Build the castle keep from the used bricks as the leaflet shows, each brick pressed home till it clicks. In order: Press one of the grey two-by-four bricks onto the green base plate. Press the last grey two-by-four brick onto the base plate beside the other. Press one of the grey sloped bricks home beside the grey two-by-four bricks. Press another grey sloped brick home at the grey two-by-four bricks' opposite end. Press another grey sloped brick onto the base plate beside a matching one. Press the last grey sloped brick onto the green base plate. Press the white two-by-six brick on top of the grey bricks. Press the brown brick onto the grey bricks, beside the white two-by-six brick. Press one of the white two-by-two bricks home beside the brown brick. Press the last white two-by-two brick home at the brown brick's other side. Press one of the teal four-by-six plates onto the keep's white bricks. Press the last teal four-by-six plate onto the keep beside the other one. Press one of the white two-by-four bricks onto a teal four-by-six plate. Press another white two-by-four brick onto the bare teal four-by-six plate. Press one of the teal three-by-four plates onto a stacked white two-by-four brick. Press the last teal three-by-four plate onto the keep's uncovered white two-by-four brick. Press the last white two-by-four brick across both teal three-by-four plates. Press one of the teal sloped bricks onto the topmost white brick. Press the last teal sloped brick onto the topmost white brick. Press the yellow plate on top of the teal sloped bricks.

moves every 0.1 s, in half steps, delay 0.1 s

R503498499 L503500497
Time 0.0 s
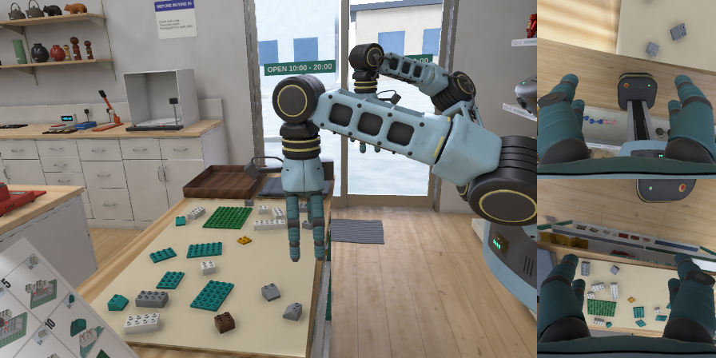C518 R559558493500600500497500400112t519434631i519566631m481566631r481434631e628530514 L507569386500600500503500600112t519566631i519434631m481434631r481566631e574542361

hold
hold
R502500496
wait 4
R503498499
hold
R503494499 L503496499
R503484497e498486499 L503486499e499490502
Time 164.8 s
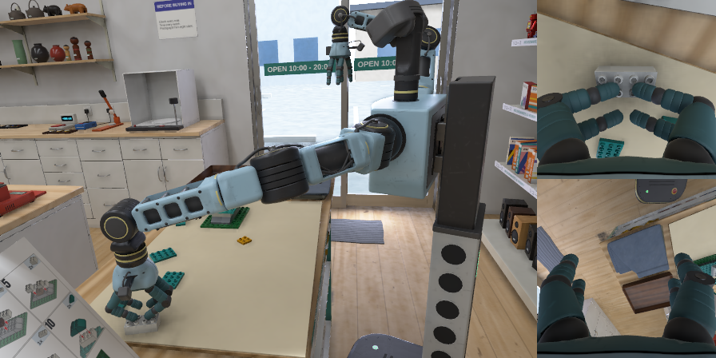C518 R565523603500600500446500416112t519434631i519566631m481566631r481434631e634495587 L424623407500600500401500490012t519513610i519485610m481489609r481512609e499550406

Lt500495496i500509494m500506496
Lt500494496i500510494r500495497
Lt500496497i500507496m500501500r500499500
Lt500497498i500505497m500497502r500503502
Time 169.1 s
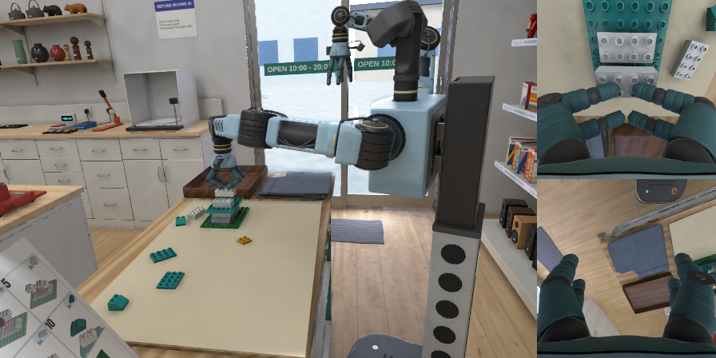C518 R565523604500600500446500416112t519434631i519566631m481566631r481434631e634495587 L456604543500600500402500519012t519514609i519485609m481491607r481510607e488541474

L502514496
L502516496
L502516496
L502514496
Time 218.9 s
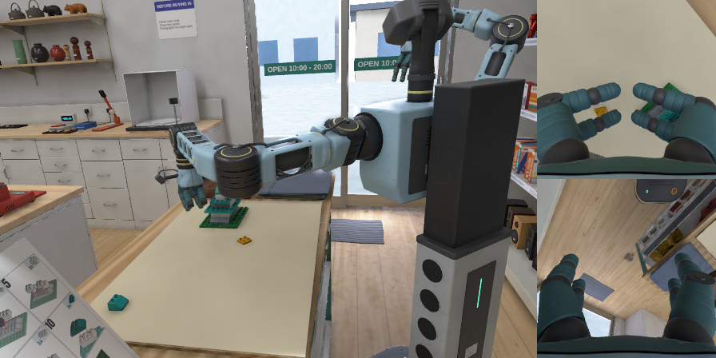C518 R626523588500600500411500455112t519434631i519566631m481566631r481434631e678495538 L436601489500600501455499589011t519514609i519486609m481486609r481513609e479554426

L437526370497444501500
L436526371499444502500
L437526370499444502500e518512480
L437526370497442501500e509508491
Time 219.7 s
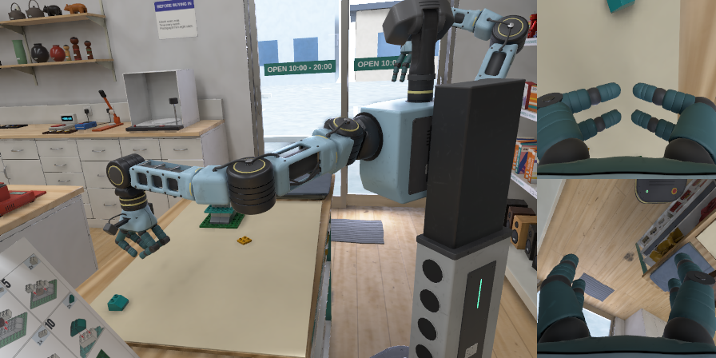C518 R626523588500600500411500455112t519434631i519566631m481566631r481434631e678495538 L413611444501600501408501540011t519514609i519486609m481486609r481513609e485558418

L459526413497462503500
L469524437497472503500
L484514464
L492506483
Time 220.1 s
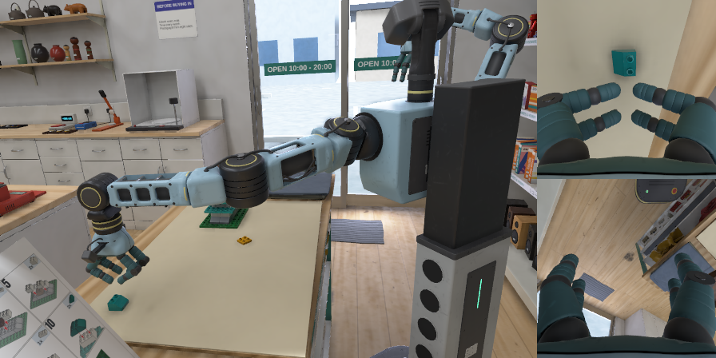C518 R626523588500600500411500455112t519434631i519566631m481566631r481434631e678495538 L405616428501600501401501516011t519514609i519486609m481486609r481513609e481556423

hold
hold
hold
L503508499
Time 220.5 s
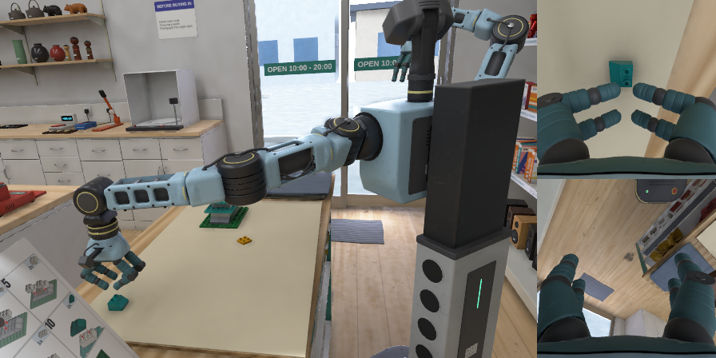C518 R626523588500600500411500455112t519434631i519566631m481566631r481434631e678495538 L404617426500600500401500513011t519514609i519486609m481486609r481513609e480556424

L503518499
L501524498
L500524500
L502520501
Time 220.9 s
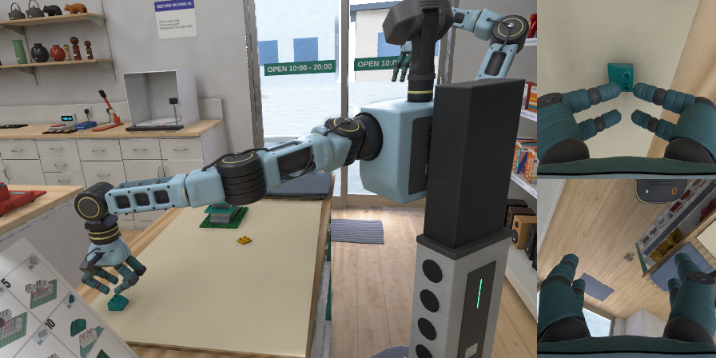C518 R626523588500600500411500455112t519434631i519566631m481566631r481434631e678495538 L404621426500600500401500513011t519514609i519486609m481486609r481513609e480556424

L503514499
hold
L503502499
hold
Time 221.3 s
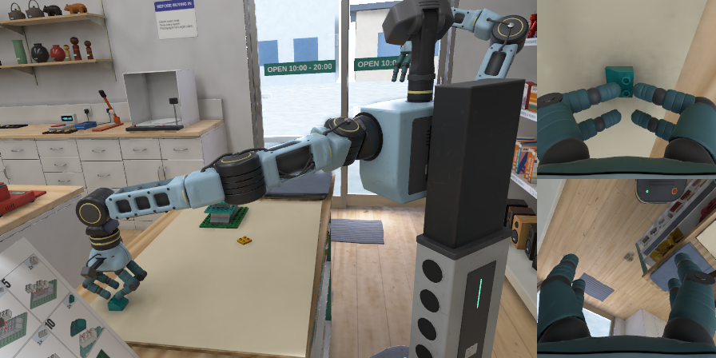C518 R626523588500600500411500455112t519434631i519566631m481566631r481434631e678495538 L404623426500600500401500513011t519514609i519486609m481486609r481513609e480556425

Lt500495500i500505500m500505500r500496500
hold
Lt500495500m500505500r500496500
Lt500495500i500505500m500505500r500496500
Lt500495500i500505500m500505500r500496500
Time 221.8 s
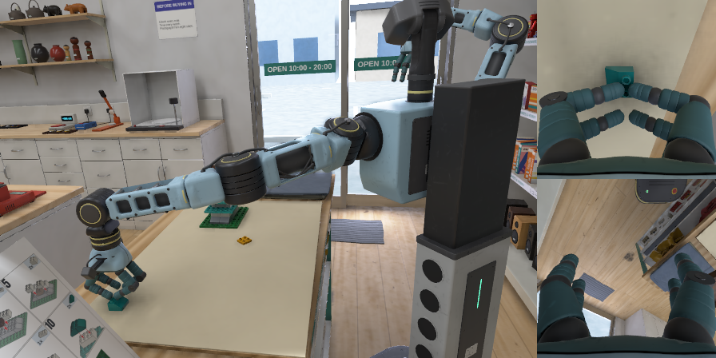C518 R626523588500600500411500455112t519434631i519566631m481566631r481434631e678495538 L404623426500600500401500513002t519509609i519490609m481490609r481510609e480556425

Lr500496500
Lt500500499i500501499m500501499r500500499
Lt500498497i500504496m500503497r500497497
Lt500496496i500507494m500506495r500494495
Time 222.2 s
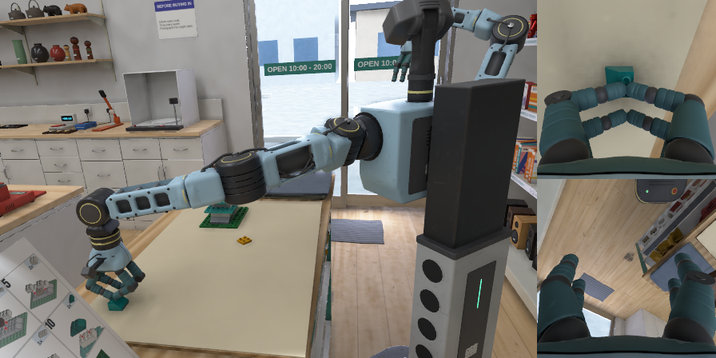C518 R626523588500600500411500455112t519434631i519566631m481566631r481434631e678495538 L404623426500600500401500513000t519506610i519493610m481494609r481507609e480556425

Lt500495496m500507494r500493495
Li500507494m500506495
hold
hold
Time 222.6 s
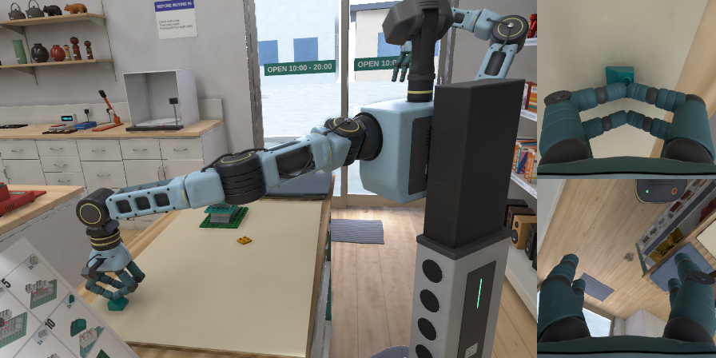C518 R626523588500600500411500455112t519434631i519566631m481566631r481434631e678495538 L404623426500600500401500513000t519507609i519493609m481495608r481506607e480556425

hold
L503488499
L503478503500498500500
L510468518500492500500
L519464540500484500500
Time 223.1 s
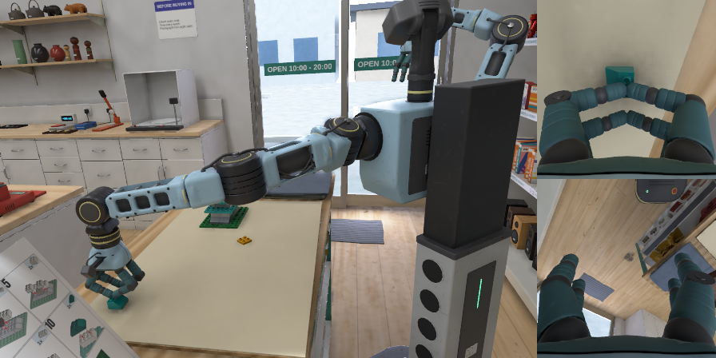C518 R626523588500600500411500455112t519434631i519566631m481566631r481434631e678495538 L404622426500600500401500513000t519507609i519493609m481495608r481506607e480556425

L531460567500474500500e519508473
L541458594500464500500e520512476
L549458613501456498500e514508484
L556458627501450498500e504506495
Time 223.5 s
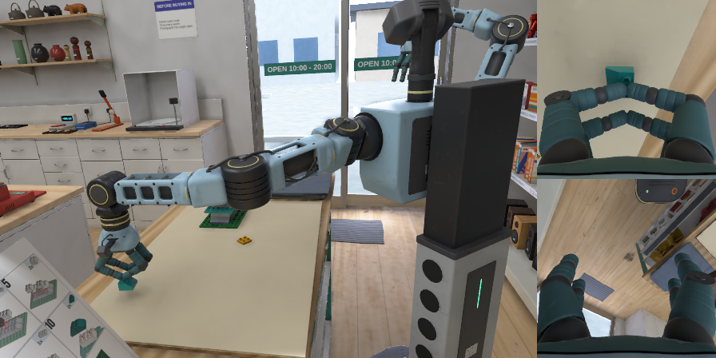C518 R626523588500600500411500455112t519434631i519566631m481566631r481434631e678495538 L408616436499600500400499499000t519506609i519493609m481495608r481506607e483557420

L558458632501448498500
L559458635503448499500
L559460635503448497500
L559460635503448497500
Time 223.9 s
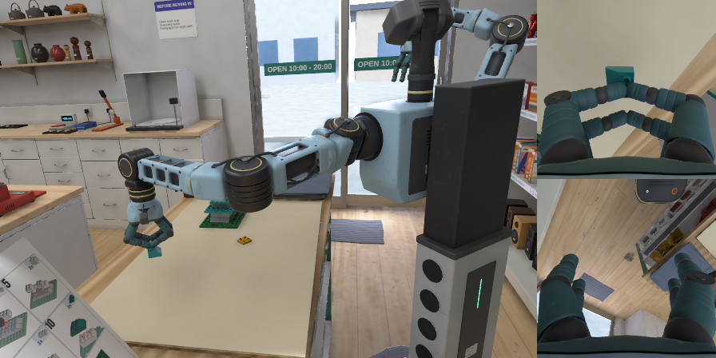C518 R626523588500600500411500455112t519434631i519566631m481566631r481434631e678495538 L417608459499600499405499469000t519506609i519493609m481495608r481506607e483558420

L559460635502448496500
L559460635502446496500
L561460636503446499500
L561460636503448499500
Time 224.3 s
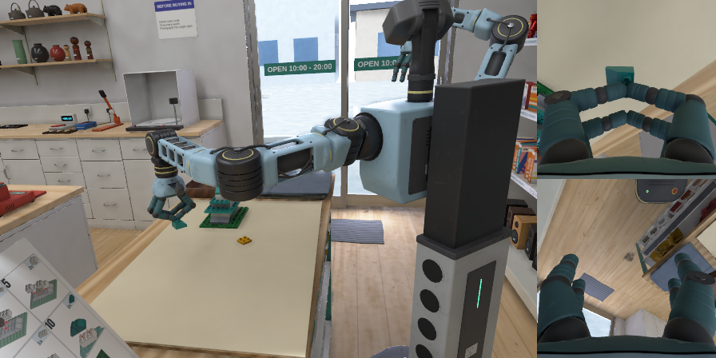C518 R626523588500600500411500455112t519434631i519566631m481566631r481434631e678495538 L427602483500600499420499440000t519506609i519493609m481495608r481506607e478553427

L559460635503448499500
L559460635503448497500
L558460637503448497500
L559464635503448499500e480454596
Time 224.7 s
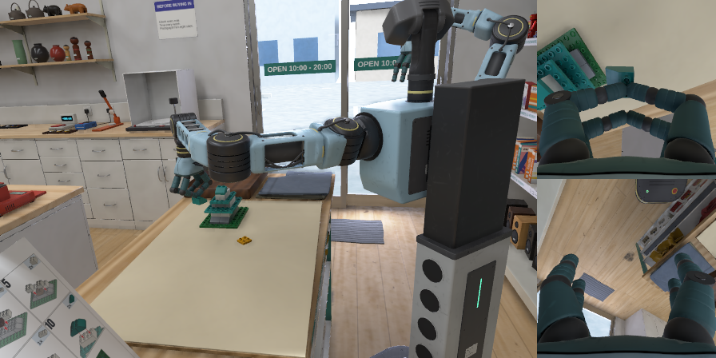C518 R626523588500600500411500455112t519434631i519566631m481566631r481434631e678495538 L436595506499600500443499418000t519506609i519493609m481495608r481506607e472547439

L556474627503450499500e486454597
L549486613503456499500
L540496589503464499500
L530504564503474499500
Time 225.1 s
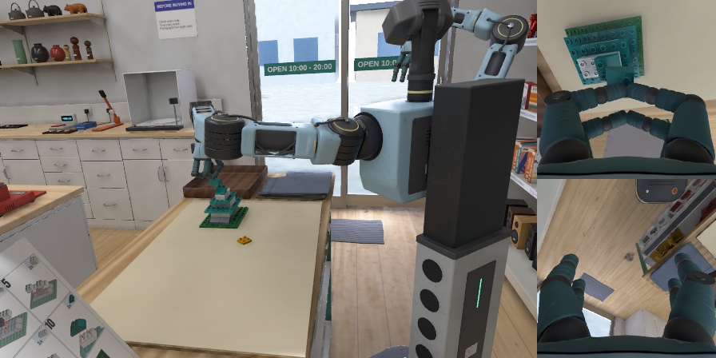C518 R626523588500600500411500455112t519434631i519566631m481566631r481434631e678495538 L446590529500600500469500405000t519506609i519493609m481495608r481506607e469540456

L518508537
L509510515
L503508503502498501500
hold
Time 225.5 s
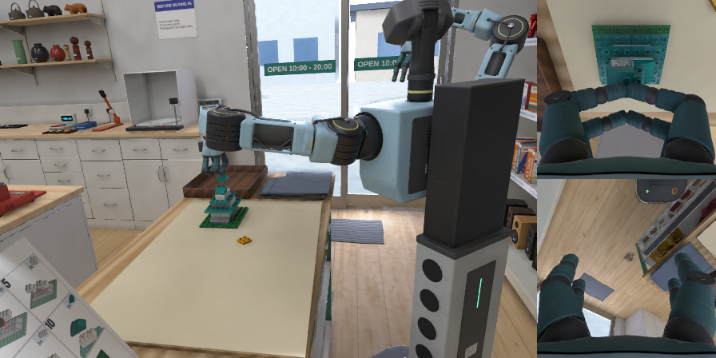C518 R626523588500600500411500455112t519434631i519566631m481566631r481434631e678495538 L449591537500600501480501402000t519506609i519493609m481495608r481506607e469538463

hold
hold
L501502498501500498500
L501508498
L501514498503502499500
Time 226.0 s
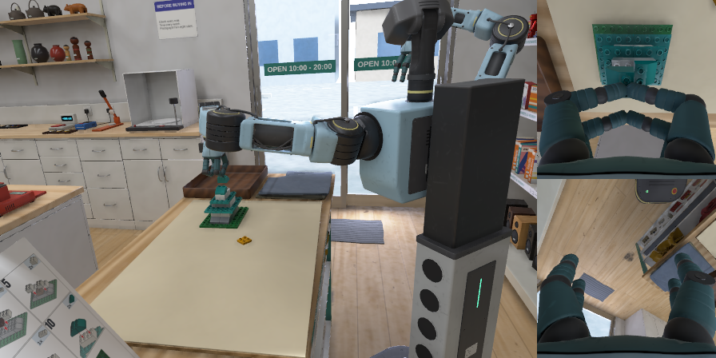C518 R626523588500600500411500455112t519434631i519566631m481566631r481434631e678495538 L449592538500600501481501402000t519506609i519493609m481495608r481506607e469539463

L502518496
L502518496
L502518496500500500500
L501516498
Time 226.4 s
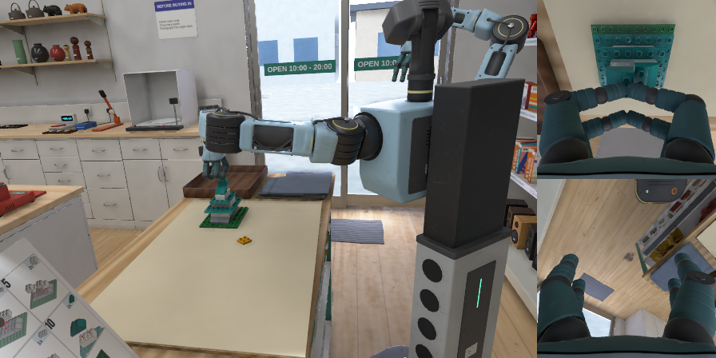C518 R626523588500600500411500455112t519434631i519566631m481566631r481434631e678495538 L449595537501600502480502402000t519506609i519493609m481495608r481506607e469540462

L501514498
L501510498
L501506498
L501504498497500501500
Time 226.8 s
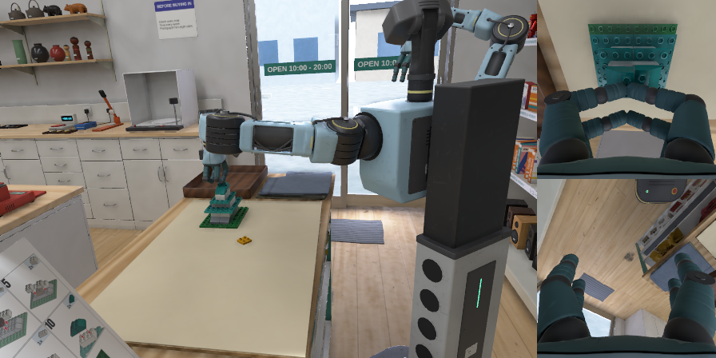C518 R626523588500600500411500455112t519434631i519566631m481566631r481434631e678495538 L449598537501600502480502402000t519506609i519493609m481495608r481506607e469540462

L501506498
L503510499497500501500
L502514501
L502518501
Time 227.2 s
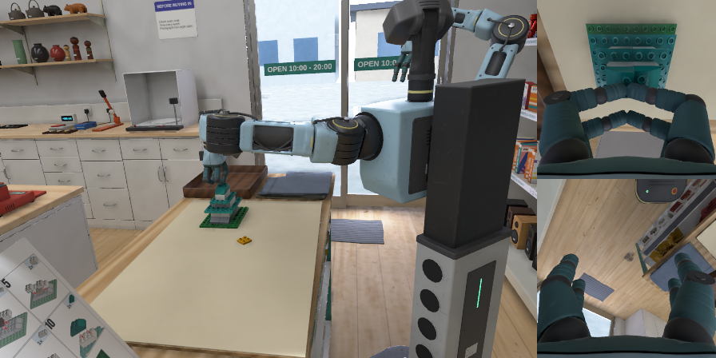C518 R626523588500600500411500455112t519434631i519566631m481566631r481434631e678495538 L449599537500600500480501402000t519507608i519493608m481495608r481506607e469541463

L503522503
L503522503
L502524501
L502524501
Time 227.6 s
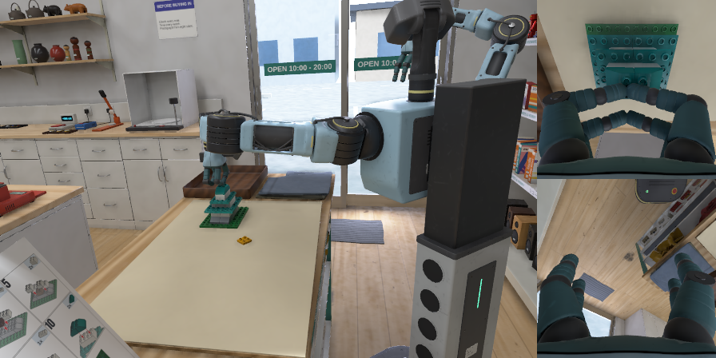C518 R626523588500600500411500455112t519434631i519566631m481566631r481434631e678495538 L449600537501600501480501402000t519507607i519493607m481495608r481506607e469541464

hold
hold
L501508498
L501496498t500496500i500506499m500504497r500496497
L501494498t500499500i500502499m500502499r500499499
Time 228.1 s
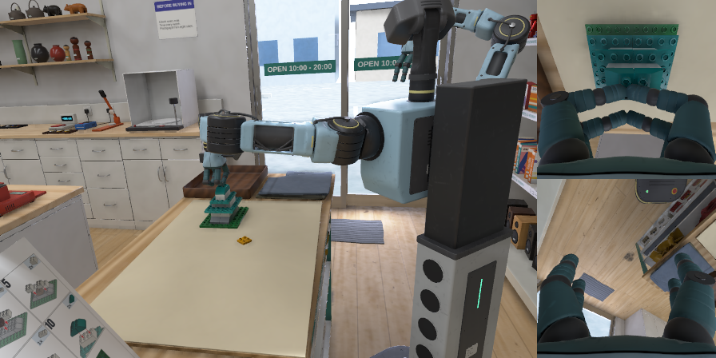C518 R627523587500600500411500455112t519434631i519566631m481566631r481434631e678495538 L449600537501600501480501402000t519507606i519492606m481495608r481506607e469541464

Lt500501499i500499499m500499500r500501500
L501494498t500503499i500497499m500497500r500503500
L502490496t500505499i500495499m500496500r500504500
L503486497t500504501i500496501m500493500r500505500
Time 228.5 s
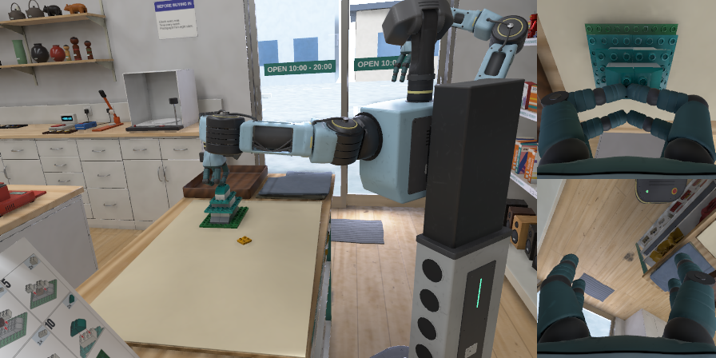C518 R626523588500600500411500455112t519434631i519566631m481566631r481434631e678495538 L449600537500600500480500402000t519508606i519492606m481493608r481508608e469541463

L503486499t500504502i500497502r500504501
Li500498502m500496501r500503501
Lt500502502i500498502r500502501
hold
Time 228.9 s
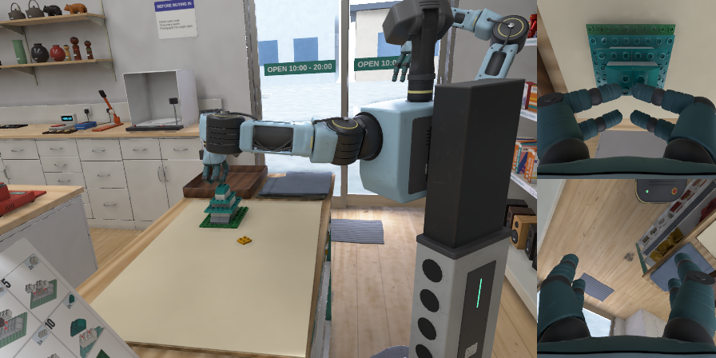C518 R626523588500600500411500455112t519434631i519566631m481566631r481434631e678495538 L449598537500600500480500402009t519513608i519488608m481487608r481512608e469540463

Lm500499500
hold
L503496495t500502500i500497500m500497500r500503500
L508490482500506500500
L517482464500514500500t500502500r500502500
L528484438500526500500
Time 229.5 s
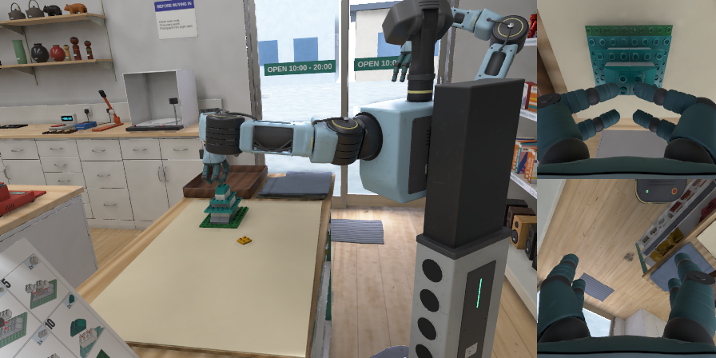C518 R626523588500600500411500455112t519434631i519566631m481566631r481434631e678495538 L450597536500600500478500402015t519515609i519484609m481484609r481516609e469540462

L539490416500536500500
L547496398498544499500
L551504389498550499500
L554528384498552499500
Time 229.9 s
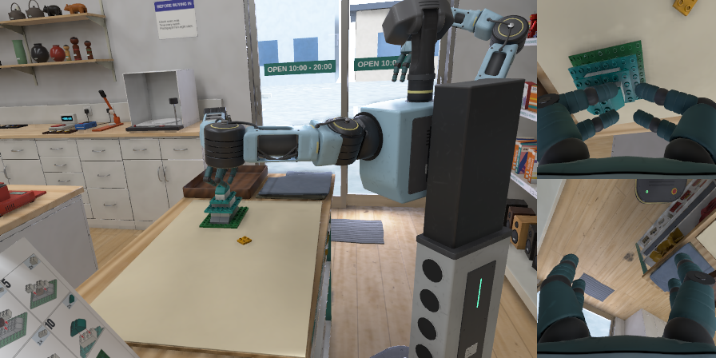C518 R626523588500600500411500455112t519434631i519566631m481566631r481434631e678495538 L456595521500600501457500410016t519516609i519484609m481484609r481516609e470544448

L554554384498552499500e546556391
L552570392498548499500e553556395
L548576401498544499500e558552408
L539578421496536498500e552542431
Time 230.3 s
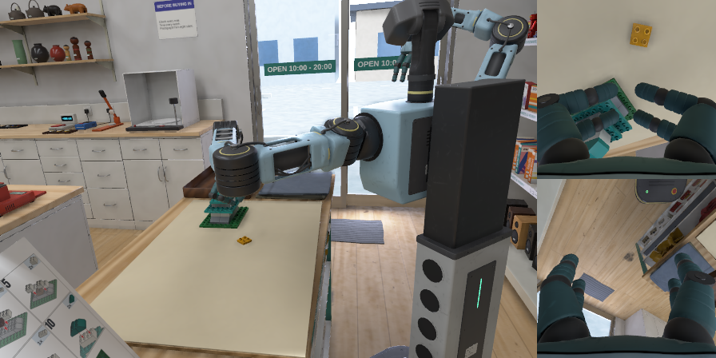C518 R626523588500600500411500455112t519434631i519566631m481566631r481434631e678495538 L465604502499600501432500426016t519516609i519484609m481484609r481516609e477553428

L529576443498526499500e541524449
L517568468498514499500e522512477
L509556484
L503532495
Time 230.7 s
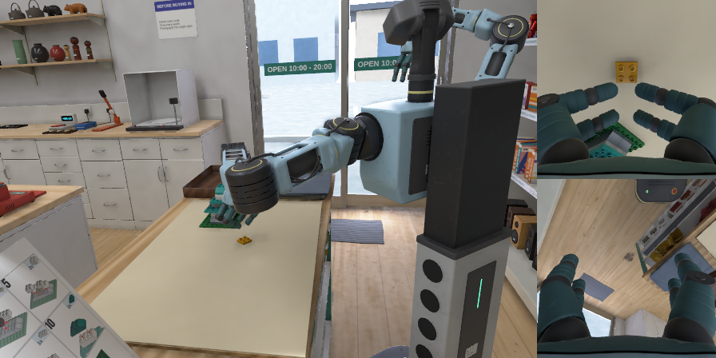C518 R626523588500600500411500455112t519434631i519566631m481566631r481434631e678495538 L470619492500600500422500437016t519516609i519484609m481484609r481516609e485559418

L501514498
hold
hold
hold
L500508500
